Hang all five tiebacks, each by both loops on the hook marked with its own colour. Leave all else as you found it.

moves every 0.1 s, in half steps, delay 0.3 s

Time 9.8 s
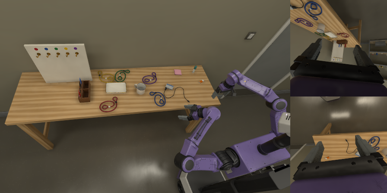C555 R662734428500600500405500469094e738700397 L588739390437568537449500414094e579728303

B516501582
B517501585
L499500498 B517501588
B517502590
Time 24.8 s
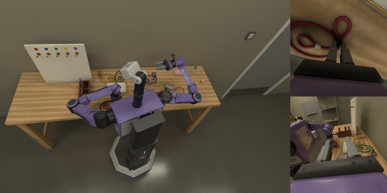C555 R549742503403506475475500597042e633767444 L468814451498600500593502537031e395773413

L478442474518388548500e530386559
Re500500500 L477450472524388551500e534372554
L476456475530390552500e540370546
L478462474533398550500e543382536
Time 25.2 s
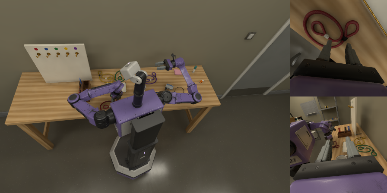C555 R549742503403506475475500597042e633767444 L465802448480598498563515576042e398759423

L481470479532418541500e541404526
L487478484525440531500e530430516
L492488491517466518500
hold
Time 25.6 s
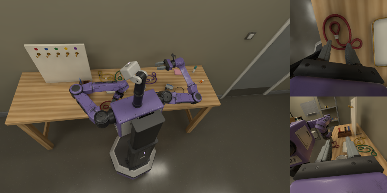C555 R549742503403506475475500597042e633767444 L462796444458591494513512598042e403744428

hold
hold
hold
L492516498500500500497e495502496
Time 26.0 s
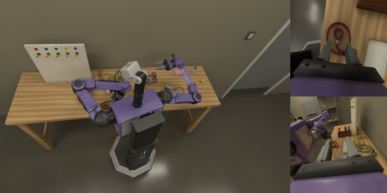C555 R549742503403506475475500597042e633767444 L460793442448585493485500599042e407735430

L482534498498498501500e487504492
L471562495
L465582494
L468592495500498500500
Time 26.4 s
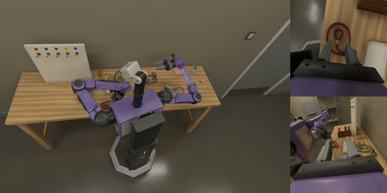C555 R549742503403506475475500597042e633767444 L460794442448585492485500599039e407735430

L476590497
L486570497
L494550499
hold
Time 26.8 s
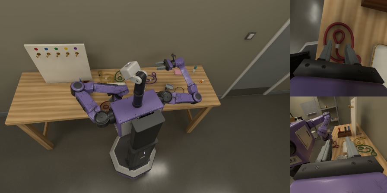C555 R549742503403506475475500597042e633767444 L454807442447585491484500599039e404740428

hold
L500504500
hold
hold
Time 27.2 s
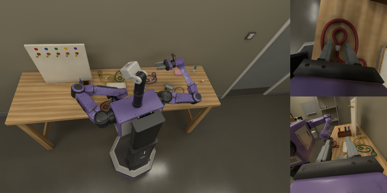C555 R549742503403506475475500597042e633767444 L453815442447585491484500599039e403746428

hold
L500502500
L500506500
L500512500
L500514500
L500516500
